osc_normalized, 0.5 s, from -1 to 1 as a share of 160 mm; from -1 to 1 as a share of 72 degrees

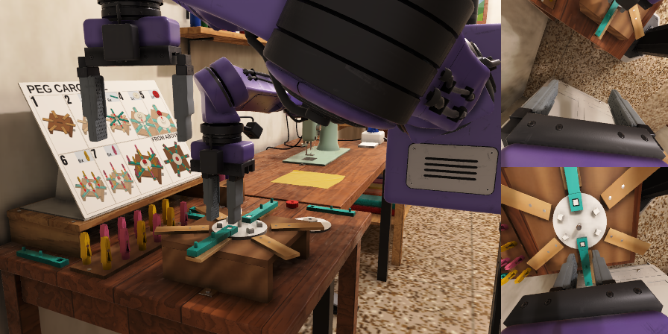R 383 172 119, 0 0 -100, -100 4 0, 31. L 384 381 285, -1 -2 -100, -96 -28 1, 94. Base. Camera 69 793 346, 38 -90 -21, -92 -39 -1

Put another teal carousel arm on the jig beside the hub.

[-0.081, -0.576, 0.234, 0.026, 0.007, 0.265, 0.35, 0.634, -0.276, -0.095, -0.049, -0.013, 0.241, 0.51, 0.000, 0.000, 0.000]
